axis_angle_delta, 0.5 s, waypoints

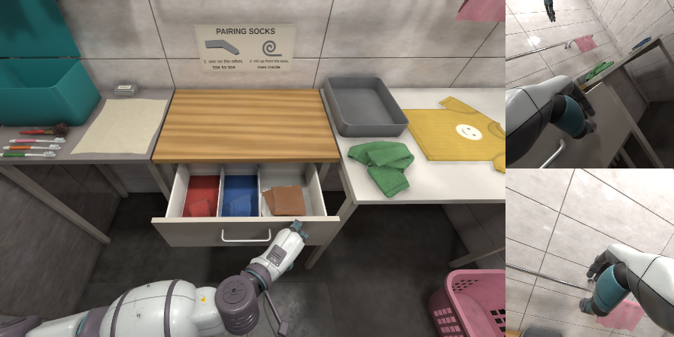R 837 -451 1426, 52 10 -85, 85 -16 50, 52, tips 22 22 153, 30 94 155, 6 94 154. L 441 -123 765, 49 -37 -79, -63 48 -61, 10, tips 21 -43 153, 30 -73 155, 6 -73 154. Base. Head 0 52. Camera 204 0 1403, 62 0 -79, 0 -100 0

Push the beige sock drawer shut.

right position: 0.0 0.0 0.0; gripper: 5.3; thumb: 0.0 -0.1 0.0; index: 0.0 0.0 0.0; middle: 0.0 0.0 0.0
left position: 1.3 0.0 -0.2; rotation: -0.58 -0.77 0.26 2.4; gripper: 1.1; thumb: 0.0 0.0 -0.1; index: 0.0 0.0 0.0; middle: 0.0 -0.2 0.1
base: 0.0 0.0 0.0
